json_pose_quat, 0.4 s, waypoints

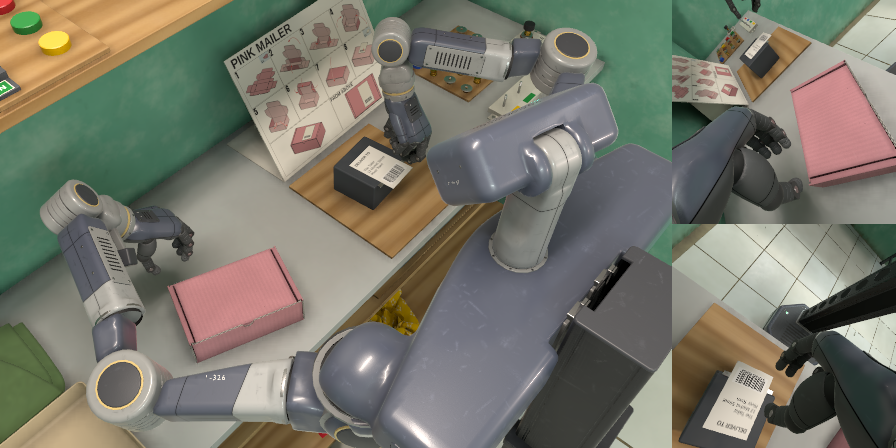R 433 -300 188, 38 1 -93, -93 1 -38, 42, tips 15 18 125, 24 75 126, 6 75 125, -10 41 66, -21 39 60. L 564 183 160, 1 2 -100, 15 99 2, 39, tips 15 -20 124, 21 -74 126, 4 -74 126, -12 -75 122, -27 -76 109. Base. Camera -130 490 1117, 43 -46 -78, -74 -68 -1
{"right": {"position": [0.433, -0.300, 0.188], "rotation": [0.139, -0.691, 0.697, -0.133], "gripper": 0.042, "thumb": [0.015, 0.018, 0.125], "index": [0.024, 0.075, 0.126], "middle": [0.006, 0.075, 0.125], "ring": [-0.010, 0.041, 0.066], "little": [-0.021, 0.039, 0.060]}, "left": {"position": [0.564, 0.183, 0.160], "rotation": [0.002, 0.075, 0.997, 0.011], "gripper": 0.039, "thumb": [0.015, -0.020, 0.124], "index": [0.021, -0.074, 0.126], "middle": [0.004, -0.074, 0.126], "ring": [-0.012, -0.075, 0.122], "little": [-0.027, -0.076, 0.109]}, "base": [0.000, 0.000, 0.000]}

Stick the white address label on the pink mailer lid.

{"right": {"position": [0.432, -0.315, 0.186], "rotation": [0.156, -0.736, 0.644, -0.136], "gripper": 0.041, "thumb": [0.015, 0.019, 0.125], "middle": [0.006, 0.074, 0.125]}, "left": {"position": [0.569, 0.179, 0.158], "rotation": [0.002, 0.101, 0.995, 0.017], "index": [0.021, -0.073, 0.126]}}
